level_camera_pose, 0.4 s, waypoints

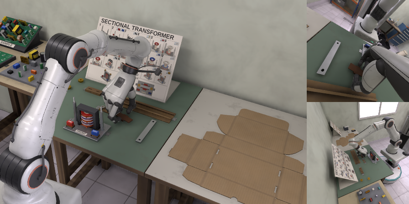R -77 893 1120, 6 100 7, -62 10 -78, 21, tips 24 36 154, 24 97 156, 9 62 105, -14 57 94, -30 56 84. Base. Camera 899, 3 58 81, 100 -5 0
R481723530506600507438510422021t500500500i500500500m500500500r500500500l500500500 B500500500

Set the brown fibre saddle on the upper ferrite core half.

R481725530506599508439510422021t501503500i500498500r500500499 B499500500
